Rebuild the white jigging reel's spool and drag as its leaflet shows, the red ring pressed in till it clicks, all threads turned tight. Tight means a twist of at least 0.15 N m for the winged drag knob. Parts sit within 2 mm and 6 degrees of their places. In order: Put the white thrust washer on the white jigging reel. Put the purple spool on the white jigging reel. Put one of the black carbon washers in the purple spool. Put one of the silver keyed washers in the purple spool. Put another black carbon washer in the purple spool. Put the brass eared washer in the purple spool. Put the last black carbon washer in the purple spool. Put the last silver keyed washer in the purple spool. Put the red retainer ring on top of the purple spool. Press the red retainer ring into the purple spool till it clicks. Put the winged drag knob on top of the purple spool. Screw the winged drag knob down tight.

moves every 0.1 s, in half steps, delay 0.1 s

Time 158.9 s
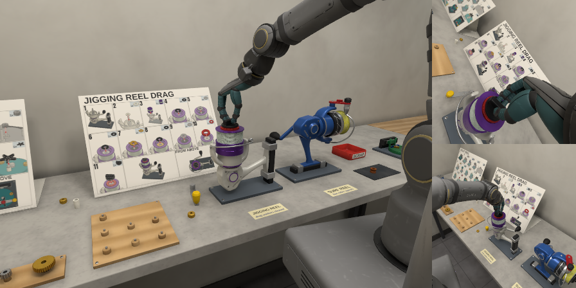C518 R510541422500600500429500570007t513529603i520548605m506548605e577469348

Rt506537476i496478489m498480487
R502498499498508501500
R502498499498524501500
R503498501500538500500
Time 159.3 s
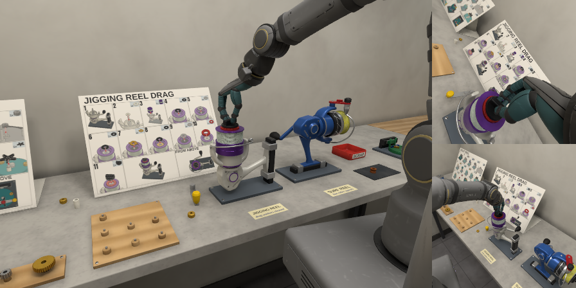C518 R510541422500600500430500572005t512530603i520548605m505548605e577469348

R503498501500548500500
R503498501500550500500
R503498501500552500500
R501498502500552500500
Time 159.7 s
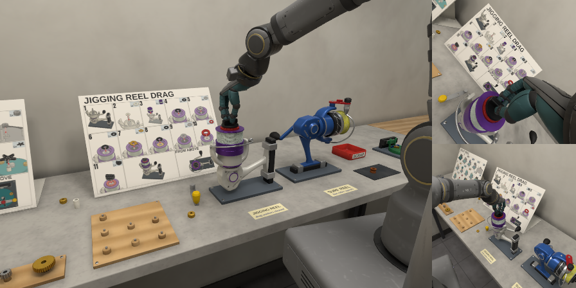C518 R510541422500600500448500585005t512530603i520548605m505548605e576468346

R500498500502552499500
R502498499502552499500
R502498499500552500500
R503498501500552500500
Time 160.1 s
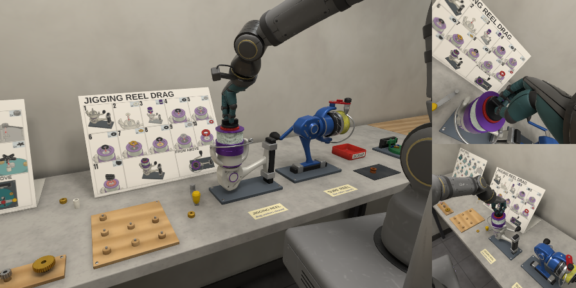C518 R510541422500600500479500598005t512530603i520548605m505548605e574469347

R501498502500552500500
R501498502500552500500
R500498500500552500500
R500500500500550500500
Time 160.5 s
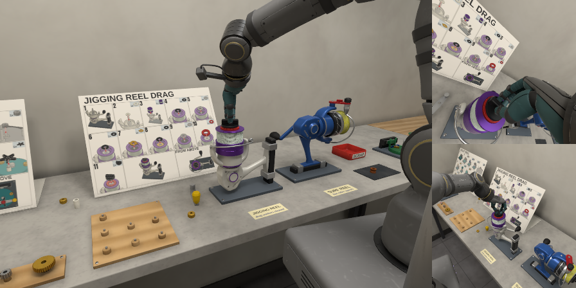C518 R510541422500600500509500600005t512530603i520547605m505548605e571470350

R500498500500550500500
R503498501500550500500
R501498502500552500500
R501500502500552500500
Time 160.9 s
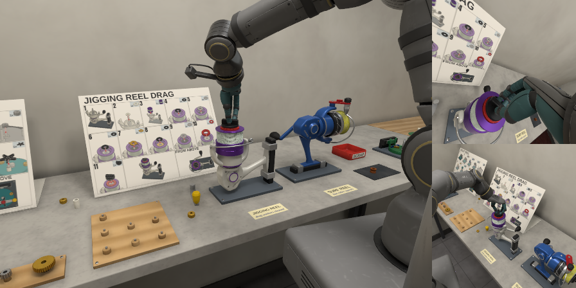C518 R510541422500600500537500593005t512530603i520547605m505548605e567472355

R501500502500552500500
R501500502500550500500
R500498500498550501500
R500498500498550501500
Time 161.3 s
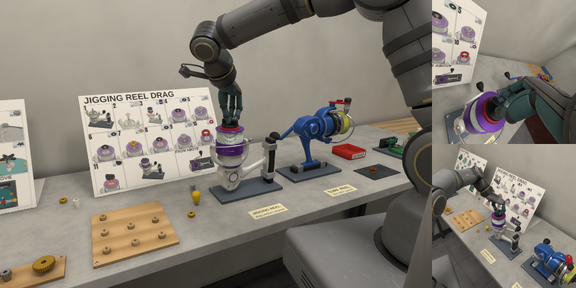C518 R510541422500600501563499578005t511530603i520547605m505548605e562476359

R501498502498552501500
R501498502500552500500
R501498502500550500500
R500498500500542500500
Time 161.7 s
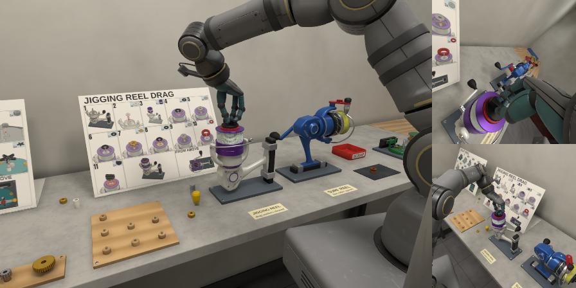C518 R510541422500600500583500556005t511530603i520547605m505548605e556480364

hold
hold
hold
hold
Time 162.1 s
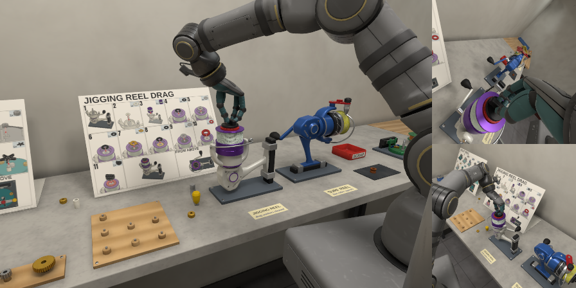C518 R510541422501600501590499543005t511530603i520547605m505548605e553483366

Rt506530485i497483492m499484492
Rt502511497i499494498m500494498
Rt500499500i501500500m500501500
Rt500499500i501501500
R501500502t500499499i500501499m500501499
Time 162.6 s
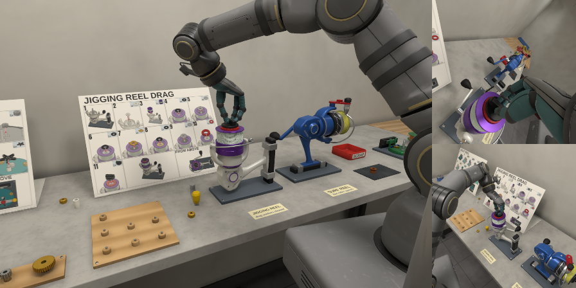C518 R510540422500600500590499543008t511528604i519549605m505549606e553483366

Rt500498499i500502499m500502499
Rt500495500i500505500m500505500
Rt501490501i500512500m500512500
Rt501487501i500514500m500513500
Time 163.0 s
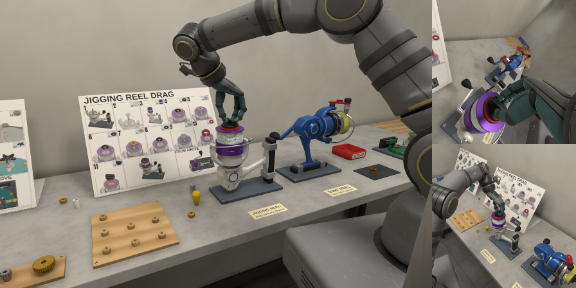C518 R510540422500600500590500543014t511526603i520552605m505553605e553483366

hold
hold
hold
R502498499
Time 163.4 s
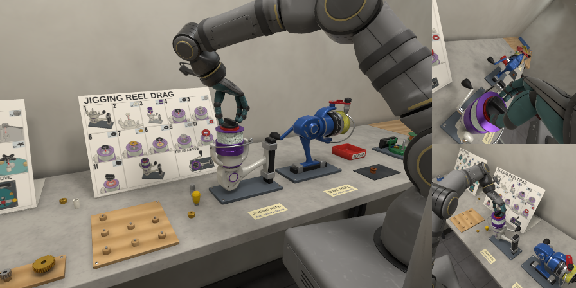C518 R510541422500600500590500543038t512514604i520565605m505565605e553483366

R502490499
R503480501
R503470501
R503468501
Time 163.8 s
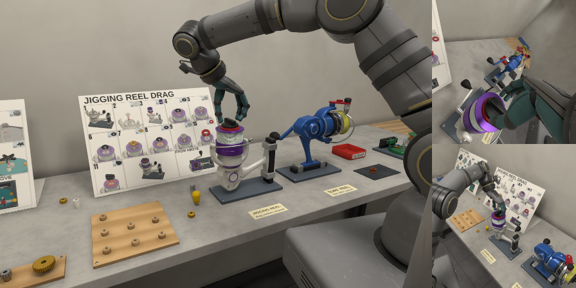C518 R510539422500600500590500543040t512513604i520566605m505566605e553483366

R502476499
hold
hold
R503498501
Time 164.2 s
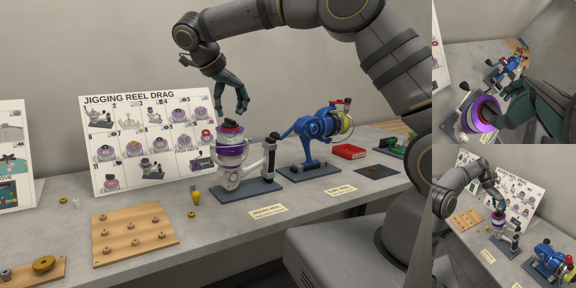C518 R510535422500600500590500543040t512513604i520566605m505566605e553483365

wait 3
R503500501500544500500t501495500i500505500m500505500
R503500501500580500500
R501502502500584500500
R501502502499558498500e453548512
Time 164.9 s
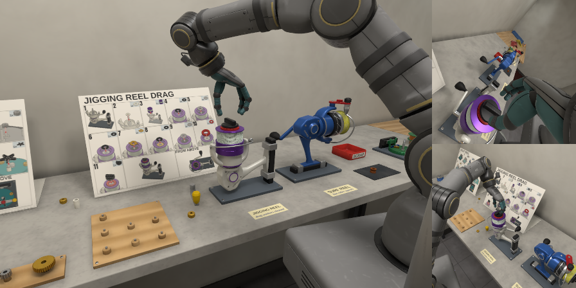C518 R510535422500600500597500525047t513510604i520569605m505569605e550487368

R506506500497534497500e454532486
R506504500497524499500e446526465
R500496500501516502500e448524460
R498490501503510503500e459520464
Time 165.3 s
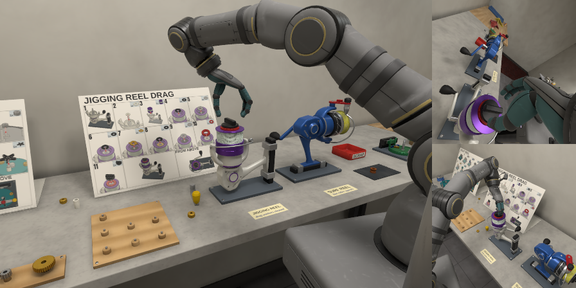C518 R511536422501600498600499497049t513508604i520570605m505570605e542494368

R501490502505506502500e471514475
R503494501503504501500
hold
hold
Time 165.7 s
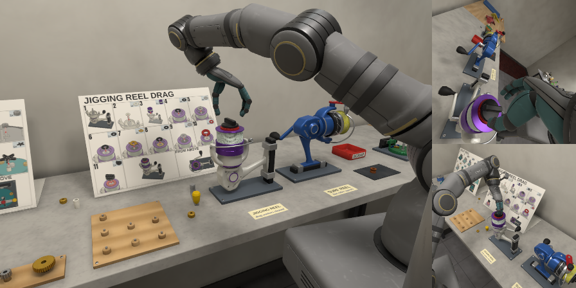C518 R510535422500600500600500492050t513508604i520571605m505570605e536497363

R505498502
hold
hold
hold
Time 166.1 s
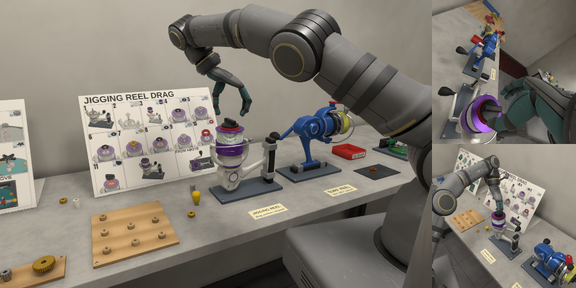C518 R510535422500600500600500491050t513508604i520571605m505570605e536497363

hold
R503500501500460500500t500506500i500494500m500495500
R503500501500418500500t500512500i500489500m500490500
R502498499500386500500t500512500i500488500m500488500
R502498499500376500500t500510499i500496500m500496499
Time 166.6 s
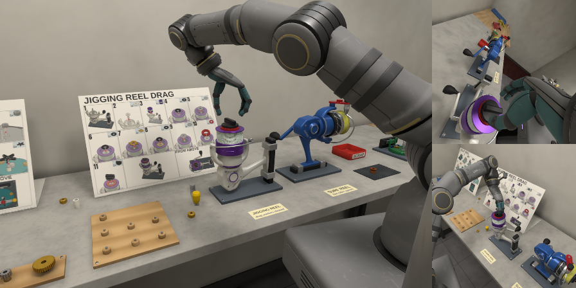C518 R510535422500600500600500509040t513513604i520565605m505566605e537492359

R502498499502372499500t500499500m500499500
R502500499502372499500t500501500i500498500m500498500
R501500497500372500500t501514497i499492499m500492499
R500500500500372500500t500500501i500499500m500499500
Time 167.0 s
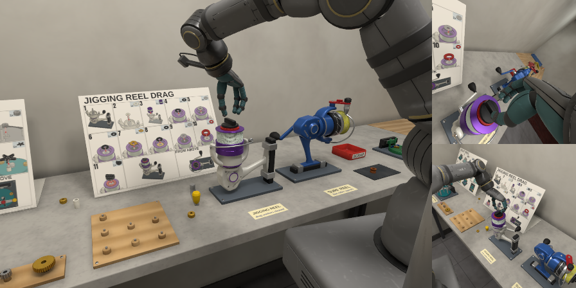C518 R510535422500600500569500573028t513519604i520560605m505560605e550477346

R500500500500372500500t500507498i500497499m500497499
R500500500500374500500t499494501i501502501m500502501
R502498499501380502500
R503498501501388502500
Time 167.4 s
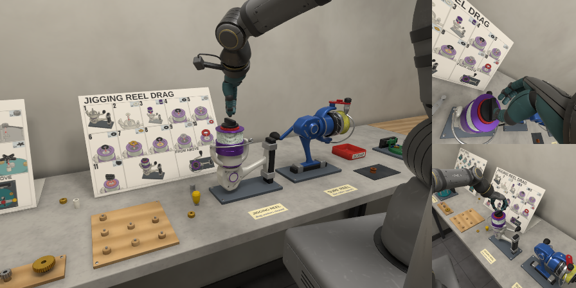C518 R510535422500600499502501600018t513526603i520556605m505556604e567469343

R503498501503394501500
R501498504503398501500
R502498506502400499500
R502496506502394499500
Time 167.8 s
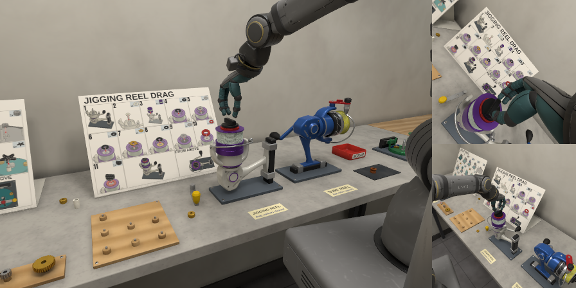C518 R510536421500600499443501582024t512521604i520558606m505558605e575468343

R499496503501386502500
R496496501501378504500
R497496503500374504500
R499498503499372503500e438542584
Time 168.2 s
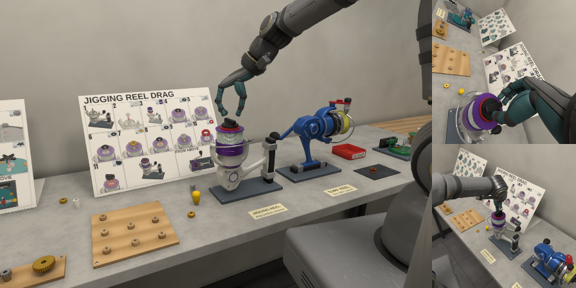C518 R511535422502600500406502533024t512521604i520558606m505558605e570470348

R501500502499376503500
R500504500499408503500
R499510498499448503500
R499518498
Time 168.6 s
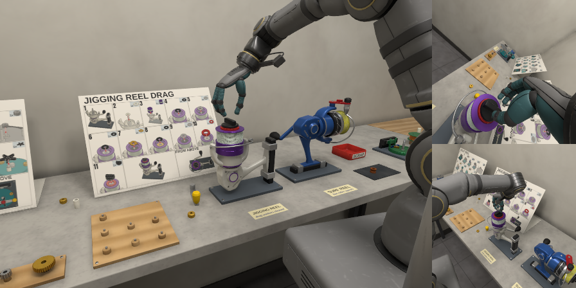C518 R510535422500600500406500465024t512521604i520558606m505558605e561477362

R502524499
R500524500
R501520502
R500512500
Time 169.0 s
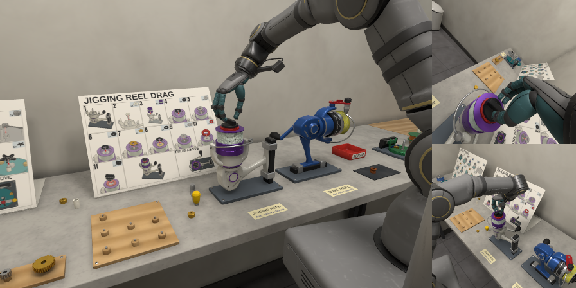C518 R510539422500600500410500457024t512521604i520558606m505558605e560478364

hold
hold
R503500501
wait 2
Rt500504500i500494499m500495500
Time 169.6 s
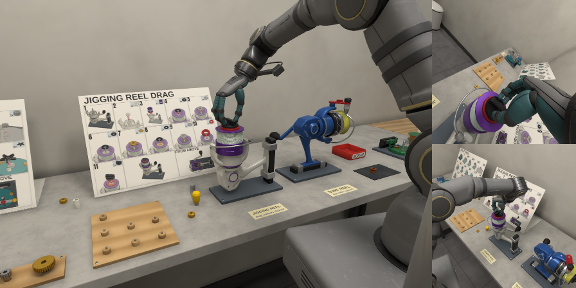C518 R510540422500600500410500457024t512521604i520558606m505558605e560479364

hold
Rt500504500i500494500m500495500
Rt500503500i500496500m500495500
Rt500503500i500496500m500495500
